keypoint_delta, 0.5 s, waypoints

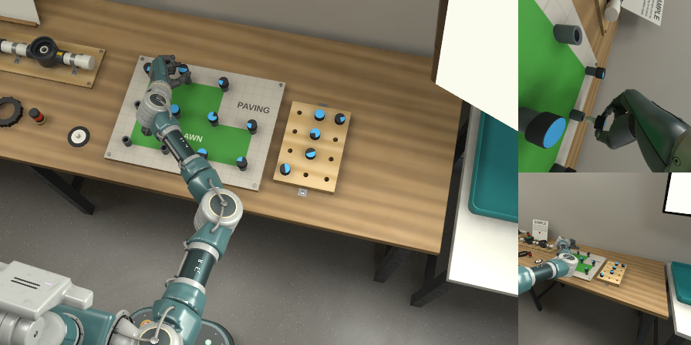R -301 1396 803, 60 56 57, -68 0 73, 12, tips 15 28 124, 15 65 125, 6 45 63, -10 43 56, -22 42 51. Base. Camera 1489, -6 94 33, 100 6 0

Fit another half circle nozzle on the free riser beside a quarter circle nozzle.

R501506500492500509509500491t500505499i501495499m500499501r500499501l501499502 B500499500
